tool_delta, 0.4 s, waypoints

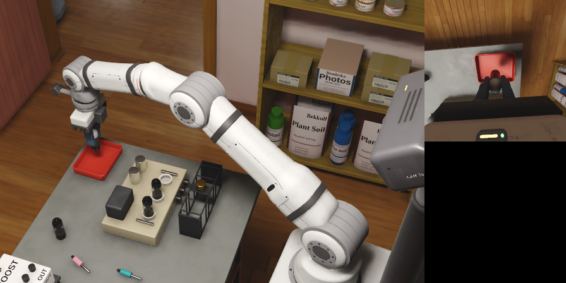R -321 1219 1163, 0 100 -1, 31 0 95, 24. Base. Camera 2162, 0 73 69, 100 0 0

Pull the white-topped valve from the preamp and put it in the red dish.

R501500519500501500476 B500500500
